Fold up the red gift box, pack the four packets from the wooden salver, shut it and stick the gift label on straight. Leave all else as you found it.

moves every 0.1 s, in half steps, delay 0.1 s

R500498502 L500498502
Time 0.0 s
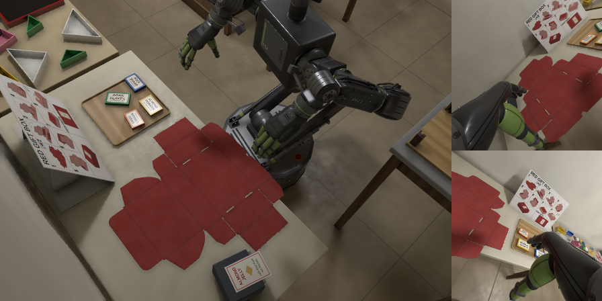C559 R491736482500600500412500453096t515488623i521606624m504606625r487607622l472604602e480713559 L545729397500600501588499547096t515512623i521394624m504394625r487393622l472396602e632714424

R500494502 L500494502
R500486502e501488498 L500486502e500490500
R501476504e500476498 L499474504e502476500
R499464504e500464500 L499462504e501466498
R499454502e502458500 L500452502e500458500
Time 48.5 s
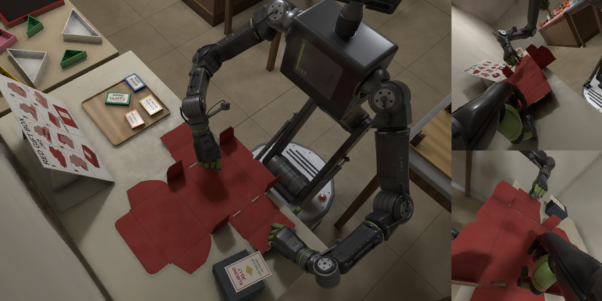C559 R504787406501600500542500409014t517526606i517568608m506544575r490540566l479539559e498759498 L556791345478594526560534428014t517473607i517432608m506457575r490460566l479461559e636753359

R504530499
R501510504
hold
hold
hold
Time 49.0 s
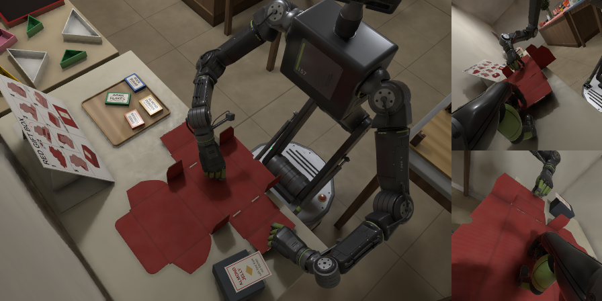C559 R506792405501600500542500409014t517526606i517568608m506544575r490540566l479539559e499760499 L556791345478594526560534428014t517473607i517432608m506457575r490460566l479461559e636753359

hold
R499498504
R497500505
hold
R499498502
hold
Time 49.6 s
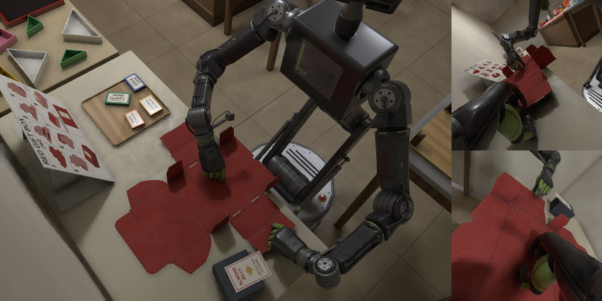C559 R505792405501600500542500409014t517526606i517568608m506544575r490540566l479539559e499760499 L556791345478594526560534428014t517473607i517432608m506457575r490460566l479461559e636753359

hold
R500500502
R500508502500500502500
R501516504
R501518504500498502500
R501522506
R501524506
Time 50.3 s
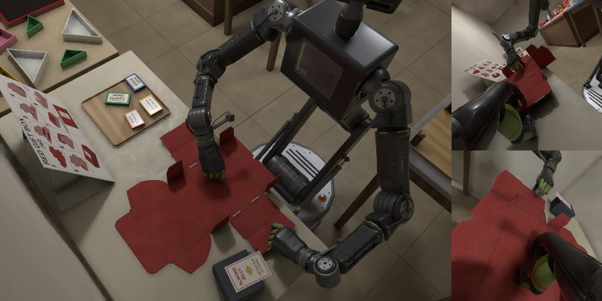C559 R505793405499600499543500409014t518526606i517567606m506544575r490540566l479539559e500761499 L556791345478594526560534428014t517473607i517432608m506457575r490460566l479461559e636753359

R501528506502500500500
R501530506
Rt500503501i500498501m500500498r500500498l500500499
Rt500505500i500496500m500500497r500500497l500500497
Rt500505500i500495500m500500497
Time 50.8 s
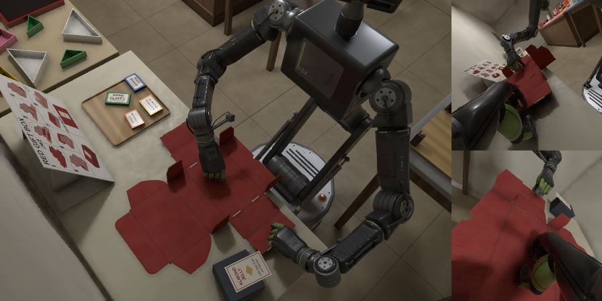C559 R505794405499600498542499409013t517528604i518567605m506544573r490540565l479539558e500761499 L556791345478594526560534428014t517473607i517432608m506457575r490460566l479461559e635753359

Rm500500497r500500497
Ri500497501m500500497r500500497l501501498
R500528510t501501502i500499502m500500497l501501498 L495498505
R500530510t501500502m500500497r500500497l500501498 L486498518
Rt500498502i499500502m500500497l500500498 L478500526
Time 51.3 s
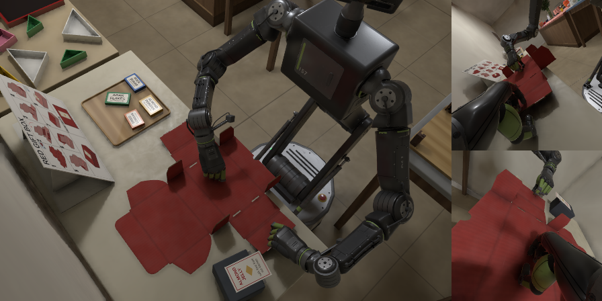C559 R505794404500600498542498409009t517531603i518565604m506544568r490540561l479540555e500761499 L555791347478594526560534428014t517473607i517432608m506457575r490460566l479461559e635753359

R500532510r500501498 L480500526
Rt500497503i499501503m500501500r500502500l500500501 L483494521
Rm500500502r500501501 L487478516498498499500
Rt500497503m500500503r500500502l500499502 L487462514493498496500
Rm500499503r500499503l501499502 L485448516489500490500
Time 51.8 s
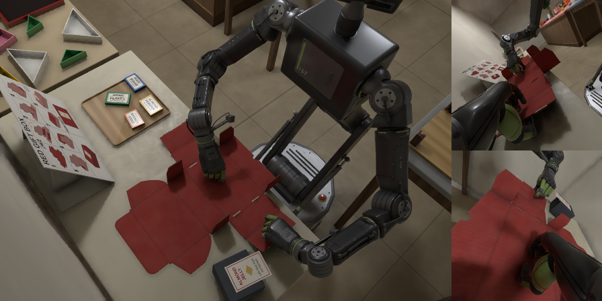C559 R505794404500600498542498409009t517530603i518565604m506544568r490541561l478540555e500761499 L551787352479595524561531427014t517474607i517432608m506457575r490460566l479461559e635753359

Rm500500503 L479442522487500489500
Rl500500502 L472440530487500489500t500500499e487474481
Rt500498503l500500501 L468444537489500490500
L463452542492500494500t499500499
Rm500500499r500501499l500500499 L462460545
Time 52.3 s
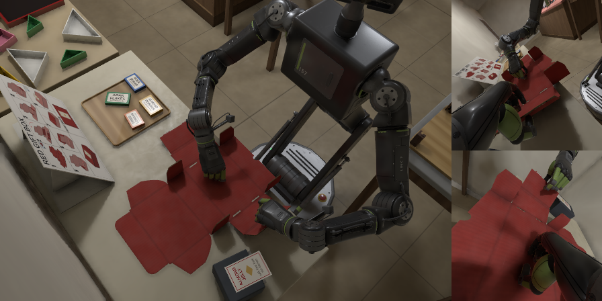C559 R505794404500600498542498409009t517530603i518565604m506544571r490540563l479539557e500761499 L544773360488598513563517425015t518474606i517432608m506457575r490460566l479461559e630748355

L462470545
L465478542
L471486532
L484496518t500498500r500500499
L506508490
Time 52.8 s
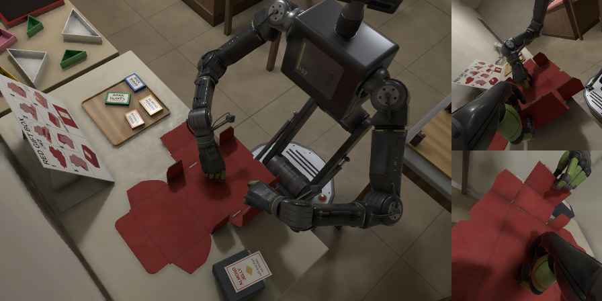C559 R505794404500600498542498409009t517530603i518565604m506544570r490541562l478539556e500761499 L537767368488599512563517424016t516476607i517432608m506457575r490459567l479461559e624748355

R499534511 L526516465502500501500r500501499
Rr500500501 L541518449505500503500t501497499
Rm500500501l501500501 L547514443507500504500
L551504440508500506500
Rt500497503 L547492457507498504500
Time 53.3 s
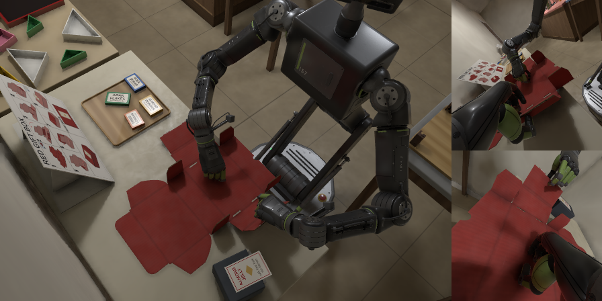C559 R505794404500600498542498409009t517530603i518565604m506544571r490541563l479539557e500761499 L548770355485597517562523425014t517473606i517432608m506457575r490460566l479461559e633747355

L529478517502496500500
L513470575497492497500t500501501
Rt500498503 L505478602497490495500
L506492606497490497500t500501500
Rm500500499r499500499l500500499 L506502606497490497500
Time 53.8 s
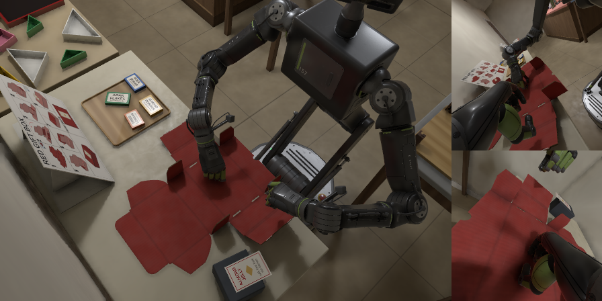C559 R505794404500600497542498409009t517530603i518565604m506544571r490541563l479539557e500761499 L553765375485598514569520430014t517473607i517432608m506457575r490460566l479461559e644747356

L506512599497492497500
L506530591499492496500
L504544573500494498500
L500546539
L497540511500498500500
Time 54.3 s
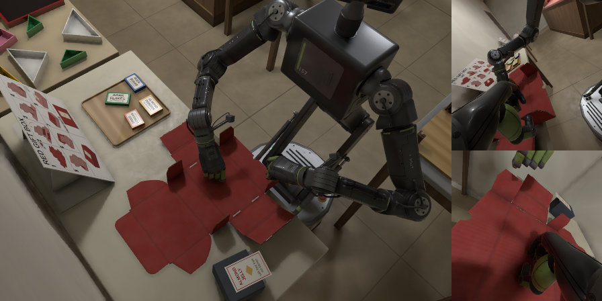C559 R505794404500600497542498409009t517530603i518565604m506544570r490541562l479539556e500761499 L555774393486598512573518434014t517473606i517432608m506457575r490460566l479461559e648752361

L498524499
hold
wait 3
L496500501
L494502500
hold
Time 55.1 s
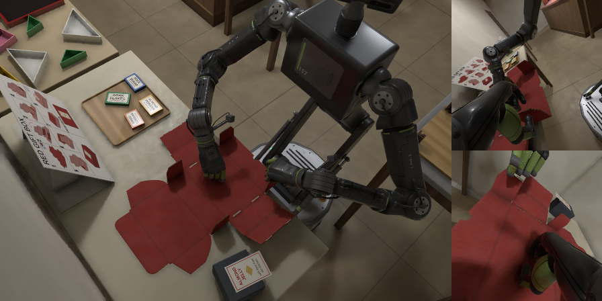C559 R505794404500600498542498409009t517530603i518565604m506544570r490541562l479539556e500761499 L555777393486598512573518434014t517473606i517432608m506457575r490460566l479461559e649753362

hold
Lt500499500i500501500
L496506501t500495500i500505500
L498512500
L498512500i500505500
L498508499i501505500
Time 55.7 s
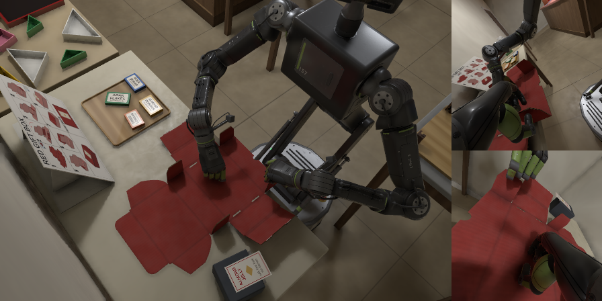C559 R505794404500600498542498409009t517530603i518565604m506544570r490541562l479539556e500761499 L555779393486598512573518434008t517469606i518436608m506457575r490460566l479461559e649754362

Li501505500
Lt500504500i501505500
L496500501t500504500i500505500
Li500505500
Li500505499
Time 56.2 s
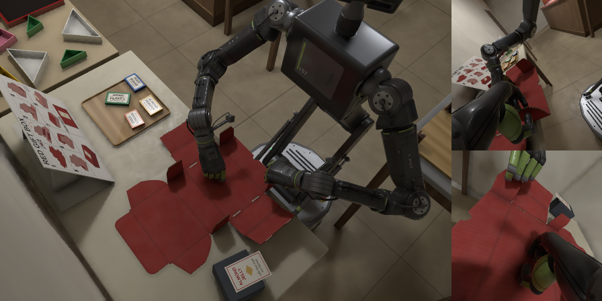C559 R505794404500600498542498409009t517530603i518565604m506544570r490541562l479539556e500761499 L555779393486598512573518434007t517472606i518443608m506457574r490460566l479461559e649754362

Li500501499
Lt501496499i501503498m500500499r500500499
Lt501491497i501506496m500500497r500500497l500500498
L493498498t501487495i502510494
L488494495500502500500t501489496i502510495m500500497r500500497l500500497
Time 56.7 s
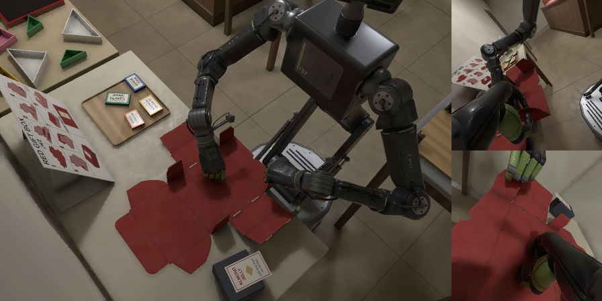C559 R505794404500600498542498409009t517530603i518565604m506544570r490541562l479539556e500761499 L555779393486598512573518434000t518466605i520449605m506457572r490460564l479461558e649754362

L481488490500504500500t501491497i502509496m500500497r500500497
L474486486500504498500t501491496i502510495m500500497r500500497l501499498
L468488479500504498500t501489495i503511493m500500497r500500497l501499498
L465490474500504500500i503512492m500500497r500500497l500499498
L459494467498504500500m500500497l500500498
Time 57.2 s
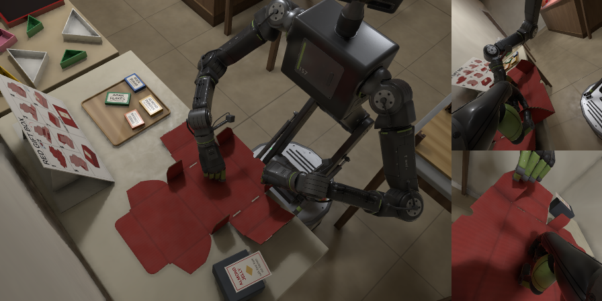C559 R505794404500600497542498409009t517530603i518565604m506544570r490541562l479539556e500761499 L550776390487598512571518431000t519464605i519450607m506457568r490460560l479460554e641754360

L456500466500506500500m500500497r500499497l500500498
L456508464500506500500
L458514465498506500500
L461520469498506500500m500499499r499499499l500499499
L462526470500506500500
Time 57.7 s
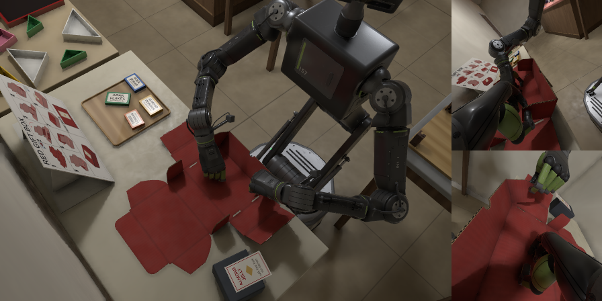C559 R505794404500600497542498409009t517530603i518565604m506544570r490541562l479539556e500761499 L540778381488598513567517427000t519465606i519451607m506457564r490459557l479460552e629755359

L467530473500504500500
L472532478498504500500t499488494m500499499r500498499
L479528483498504500500
L487520489
L495502497
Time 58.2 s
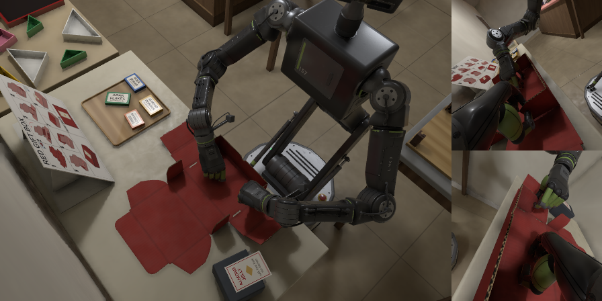C559 R505794404500600497542498409009t517530603i518565604m506544570r490541562l479539556e500761499 L533785376489598513564517425000t519465606i519451607m507455563r490457556l478459551e623756361

L505486505500498502500
L513474511500496502500
L521470517500494500500
L526472522500494500500
L526476522500496500500
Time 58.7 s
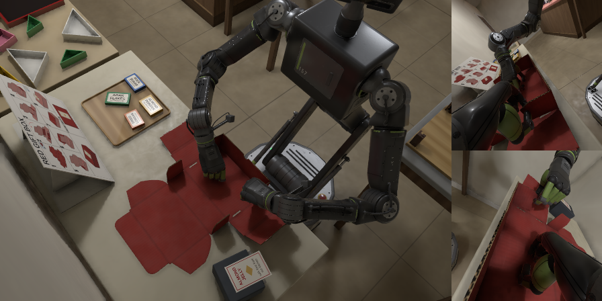C559 R505794404500600498542498409009t517530603i518565604m506544570r490541562l479539556e500761499 L537779379487598512566518427000t517464606i519451607m507455563r490457556l478459551e629755360

L516486515
L503496505
hold
Lt502489495i503512490
L498500500t501492496i502510493
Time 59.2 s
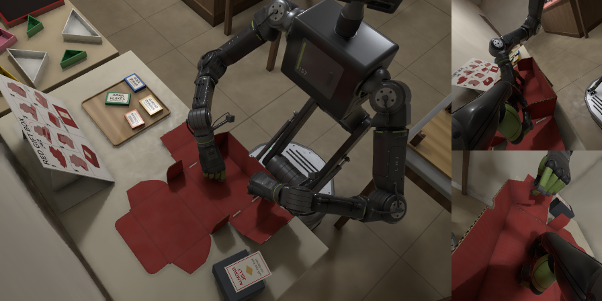C559 R505794404500600498542498409009t517530603i518565604m506544570r490541562l479539556e500761499 L540777382487598512567518428000t517464606i519450608m507455563r490457556l478459551e631755359

L500498502t501497499i501503498
L503492505502498500500t500501500i500499500
L501470504t500504501i499497501
L493448496500500500500t500505500i499495500
L468448471500504498500t499513499i497482499m500501505r500502504l500501502
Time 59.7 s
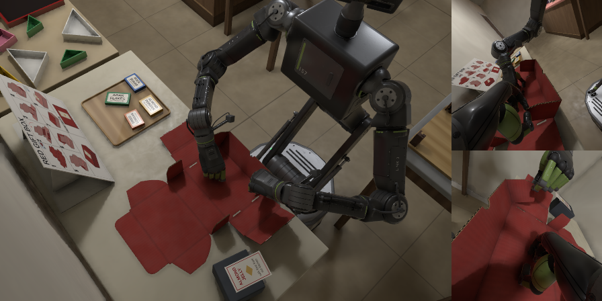C559 R505794404500600498542498409009t517530603i518565604m506544570r490541562l479539556e500761499 L540771382487598513567518428002t517468606i519448608m507455563r490457556l478459551e630753358

L443464446500506498500t500508500i498484499m500501507r500501504l500502505
L427480432500508500500t501503501i499489500r500502507l500501504
L420492427500506500500t501498501m500500506
L416500430500504500500m500500505r500500503l501500502
L416510435r500500502
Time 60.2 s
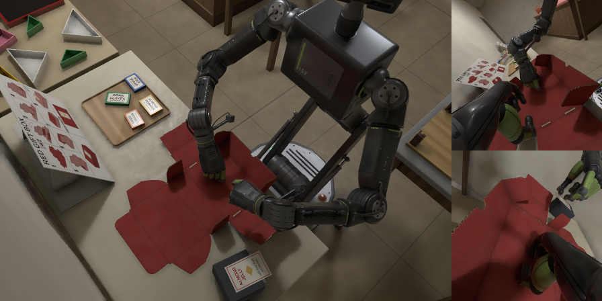C559 R505794404500600498542498409009t517530603i518565604m506544570r490541562l479539556e500761499 L519766362489598514563518425015t517474607i517432608m507456573r490459563l478460557e607745356

L418524438r500500502l500500502
L429536448r500500502l500500502
L457544469r500500502
L485546489
L500530498
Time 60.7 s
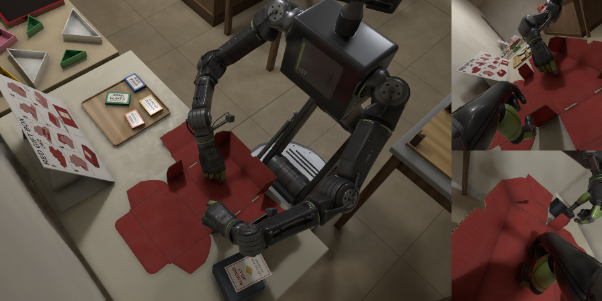C559 R505794404500600498542498409009t517530603i518565604m506544570r490541562l479539556e500761499 L507775353489598514563518425015t517474607i517432608m506456574r490459566l478460559e590738361

L500510500498500500500l501501501
hold
hold
hold
L500500500
L502500500
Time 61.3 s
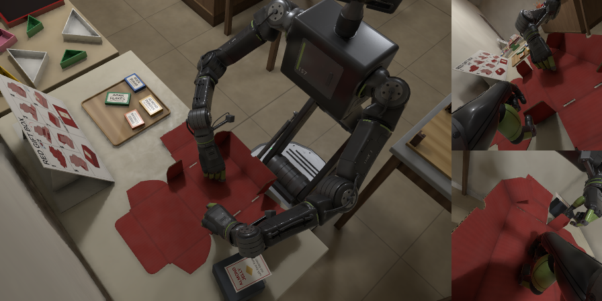C559 R505794404500600498542498409009t517530603i518565604m506544570r490541562l479539556e500761499 L507777353488598513563518424015t517474607i517432608m506456574r490459566l479461560e590739361

hold
L500500502
hold
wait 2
L498506500t500495500i500505500
L498512500
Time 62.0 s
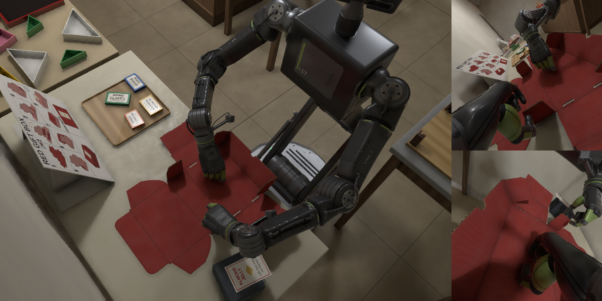C559 R505794404500600498542498409009t517530603i518565604m506544570r490541562l479539556e500761499 L507778353488598513563518424011t517471607i517434608m507456574r490459566l479461560e590739361

L498512500i500505500
L498506500i501505500
L498502500i501505500
Lt500503500i501505500
Lt500504500i500505500
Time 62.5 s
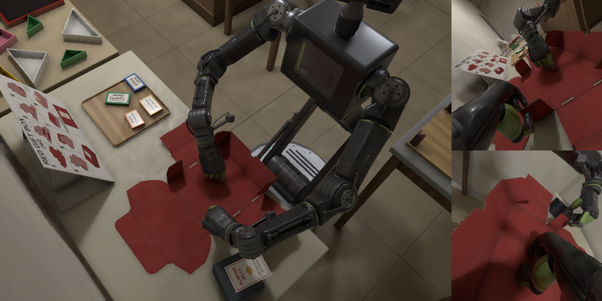C559 R505794404500600498542498409009t517530603i518565604m506544570r490541562l479539556e500761499 L507779353488598513563518424005t517469607i519441608m507456574r490459566l479461560e590740361

Li500505500
Li500505500
Lt500499499i500501499
Lt501493498i501505497m500500499r500500498l500500499
L500500502t500495500i500503500m500500501r500501500l500499500
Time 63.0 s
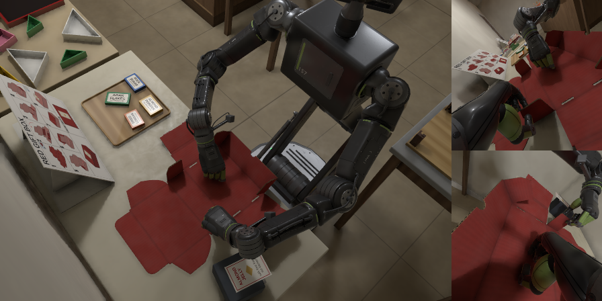C559 R505794404500600498542498409009t517530603i518565604m506544570r490541562l479539556e500761499 L507779353488598513563518424004t517470606i519447607m507456574r490459566l479461560e590740361

L503496505498500500500t500496500l500499500
L506494509499500502500t500496501r500500501l500500501
L510490514497500505500t500495500
L515486519495500505500
L524486523495500505500t501496497i502506496m500500499r500500499l500500499e548518488
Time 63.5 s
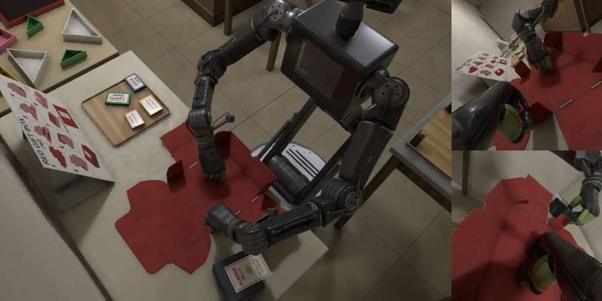C559 R505794404500600498542498409009t517530603i518565604m506544570r490541562l479539556e500761499 L509777356485598510563517424000t517464607i519448609m507456575r490460566l479461560e596744360

L529488526494500508500t502489493i503513491m500500497r500500497l500500497
L534492529494500508500t503483488i504518485l501500497
L535498532494500508500t503482488m500500497r500500497
L535504534494502508500t504480488i504518485m500500497r500500497l501499497
L535510534494502508500m500500497r500500497
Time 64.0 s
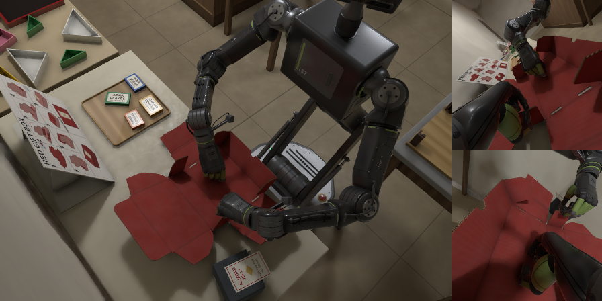C559 R505794404500600498542498409009t517530603i518565604m506543570r490541562l479539556e500761499 L518776363477597504561517423000t516463606i519450609m507456571r490460563l479461556e611750358

L533516533494502508500i505519484m500500497r500500497
L530522530495502505500i505519483m500500497r500500497l500500498
L525524525495500505500
L519526520495500505500m500500497r500499497l500500498
L514524515
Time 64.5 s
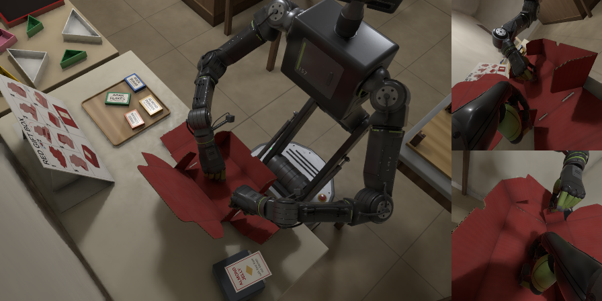C559 R505794404500600498542498409009t517530603i518565604m506543570r490541562l479539556e500761499 L525779369470595498560517422000t515463605i519449609m507456566r490460558l479460553e623754360

L509522512500502500500t506481489m500500497l500499498
hold
Lm500500498r499499499
hold
hold
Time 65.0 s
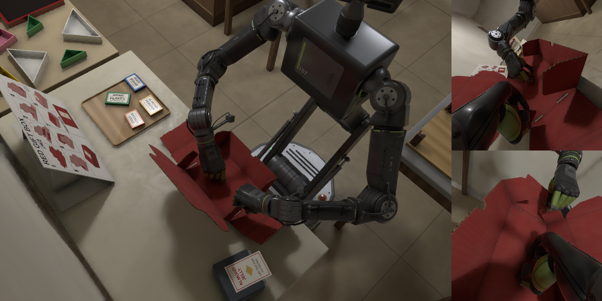C559 R505794404500600498542498409009t517530603i518565604m506543570r490541562l479539556e500761499 L526781370469595497560517422000t514463605i519449609m507454563r490459557l478459551e625755360

L501514504500502500500t508481489r500498499l500499500
L503518505497502503500
L503520505495500503500
L506524507495500505500
L506526507493500506500
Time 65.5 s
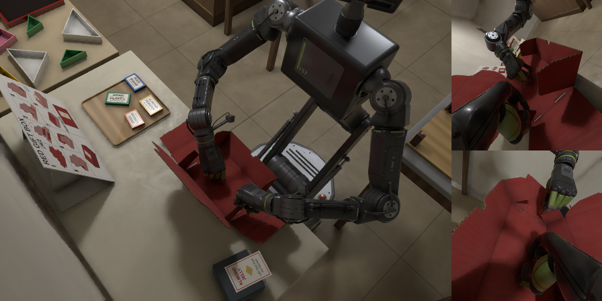C559 R505794404500600497542498409009t517530603i518565604m506543570r490541562l479539556e500761499 L527782371462592492559517421000t514463605i519450609m507454562r490457556l478458551e628757361

L506526507493502506500
L503526505495502505500
L503526503497500503500
L500524502499500502500
L498522500500500500500
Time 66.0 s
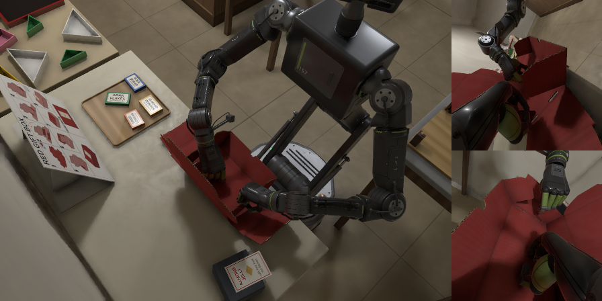C559 R505794404500600497542498409009t517531603i518565604m506543570r490541562l479539556e500761499 L528785372456589486557516420000t515463606i519450609m507454562r490457556l478458551e634759363

L498518499501500498500
hold
hold
R498508500500500500500
R500508502t500496503i499502503m500500501r500500501l500500501
R501492506t500495502i499504502m500500503r500500502l500500502
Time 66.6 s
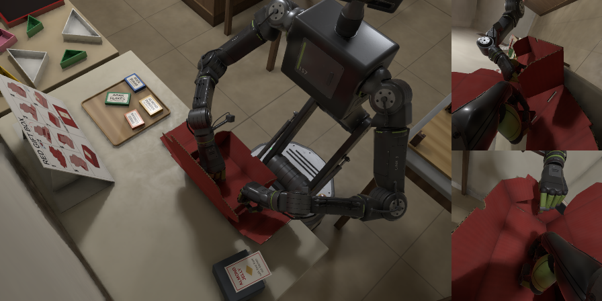C559 R505794404500600497542497409009t517530604i518565606m506543570r490541562l479539556e500761499 L528785372455588486557516420000t515464606i519450609m507454562r490457556l478458551e634759363

R504466509t500494502i499505502m500500504r500499503 Lt508480489
R506432507502500501500r500499503l500500502
R505416511502498500500t500498501r500500502
R499424521493494496500i500501500r500500501
R492442533482490492500l501500501
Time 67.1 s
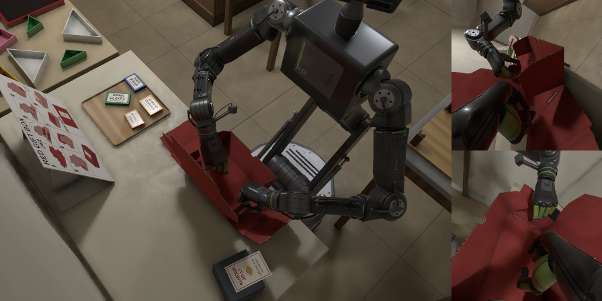C559 R507779407500600497543498410018t517524606i517569608m506543574r490540566l478539559e496756500 L528785372455588486557516420000t515464606i519450609m507454562r490457556l478458551e634759363

R485468539475488490500
R483490539472486488500
R481500538472486488500
R480502536472488488500
R480504536472488488500
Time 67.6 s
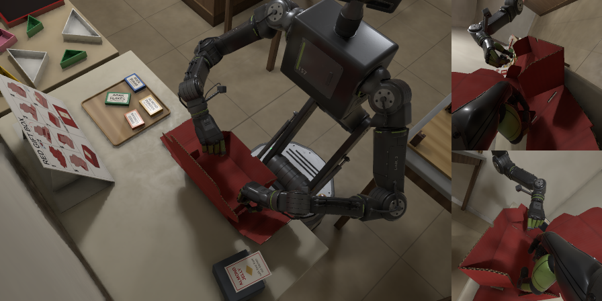C559 R503773416510596474552472419018t517524607i517570608m506543574r490540566l479539560e498759517 L528785372455588485557516420000t515464606i519450609m507454562r490457556l478458551e634759363

R482504535472486488500
R482504533472486488500
R482506533475488490500
R484504527480490493500
R490502517486494495500 Lt509480489
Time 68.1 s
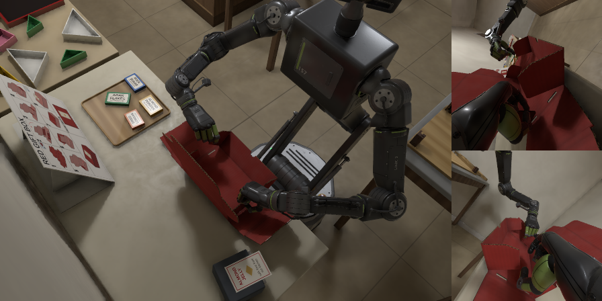C559 R499774425524585452556448436018t517524607i517570608m506543574r490540566l479539560e504762526 L528785372455588485557516420000t515464606i519450609m507454562r490457556l478458551e634759363

R496502507493496498500
hold
R500500498500500500500
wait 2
Rt513506503i499509505m500500506r500500501
Rt536524500i500531509m498510532r500500517l500499506
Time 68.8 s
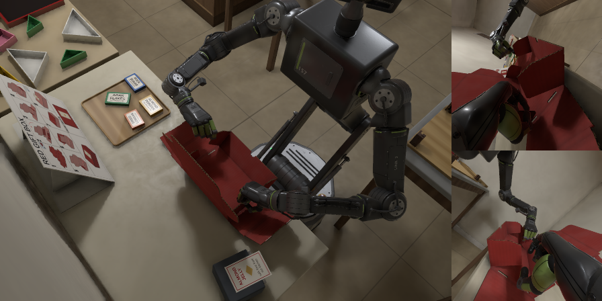C559 R498774427526582449557444440018t517524607i517570608m506543574r490540566l479539560e505763526 L528785372455588485557516420000t516464606i519450609m507454562r490457556l478458551e634759363

Rt547543489i504555501m497553551r497527548l496507529
Rt537557475i507556489m498597529r491578546l487539543
Rt508558466i508541481m500598495r493598516l479575524
Rt490541475i507515490m502560476r496577484l484574497
Rt488520487i504508492l494544484
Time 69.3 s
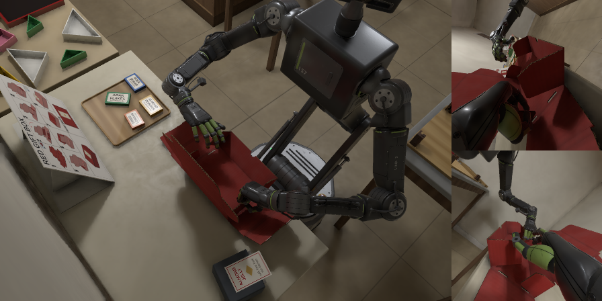C559 R498774427526582449557444440035t569591582i523639602m504643612r482624614l461593604e505763526 L528785372455588485557516420000t516464606i519450609m507454562r490457556l478458551e634759363

Rt492507496m500505494r500511490l500515488
Rt495501501r500504496l501506495
Rt497501501m500501499
R502500501495500505500t498501500r500501499
R507500504489500513500l500500499
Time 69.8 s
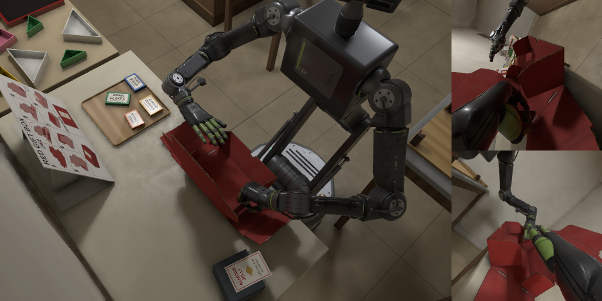C559 R498774427526582448557444440030t556603575i526643597m504653602r482644598l460623585e505763527 L528785372455588485557516420000t516464606i519450609m507454561r490457556l478458551e634759363

R512500507485500520500
R513500509479500524500t501499500
R513500509477500524500t501499500
R513504509480500526500t500499500
R507512504480502526500t500501500l500500501
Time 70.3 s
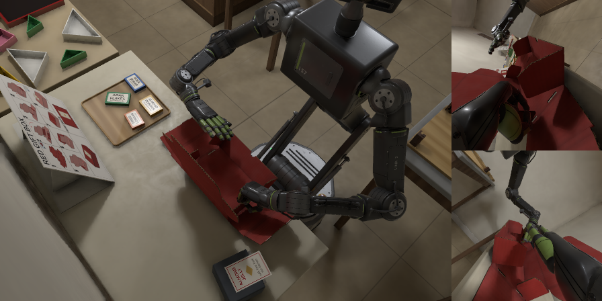C559 R501774428509575434569447450030t556603574i526643597m504653602r482645597l460623585e512766534 L528785372455588485557516420000t516464606i519450609m507454561r490457556l478458551e634759363

R500518498479502524500 Lt509480489
R491526490487500514500
R484530485
R489520488
hold
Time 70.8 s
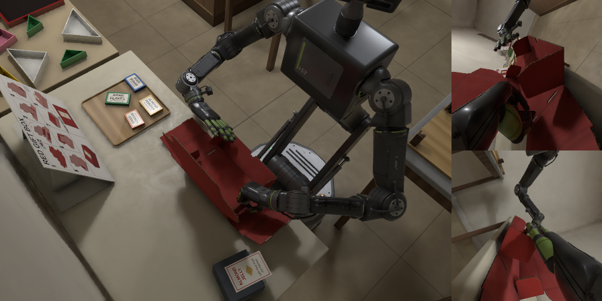C559 R499780427499567426575452455030t556604574i526643597m504653602r482645597l460623585e517769533 L528785372455588486557516420000t518464606i519450609m507454561r490457556l478458551e634759363

hold
hold
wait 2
R499500496
R499500494
hold
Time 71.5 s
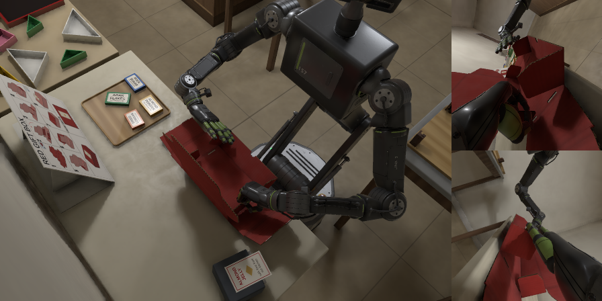C559 R499780426499567426575452455030t556604574i526643597m504653602r482645597l460623586e517769532 L528785372455588485557516420000t518464607i519451609m507454561r490457556l478458551e634759363

hold
hold
R497504497
R494510493t499500501
R492514492
R492514494
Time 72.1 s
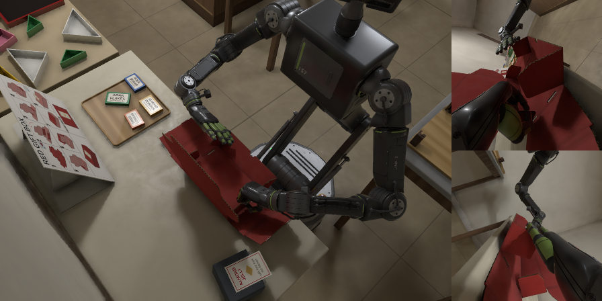C559 R498781425499567426575451455029t555605574i526643597m504653602r482645597l460623586e516770531 L528785372455588485557516420000t518464607i519451609m507454561r490457556l478458551e634759363

R492516494505500497500
R489520490513500486500t501498502
R484522487518500481500
R484522487519500479500t504497503
R487522491521500478500t508495504
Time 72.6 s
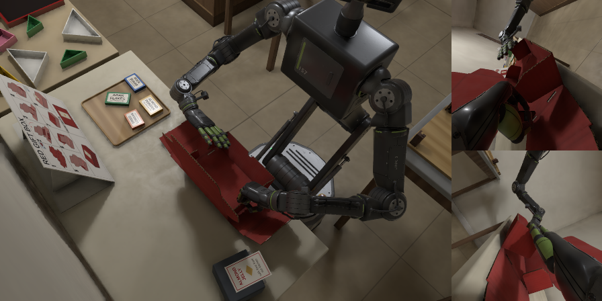C559 R496784424508574433569447451027t548607572i526643597m504653602r482645597l460623586e512769526 L528785372455588485557516419000t518464607i519451609m507454561r490457556l478458551e634759363

R490522492521500478500t509494504
R492524492521500478500t509494504
R492526492521500478500t507495504
R492528494520500481500
R495528495520500481500t505496504
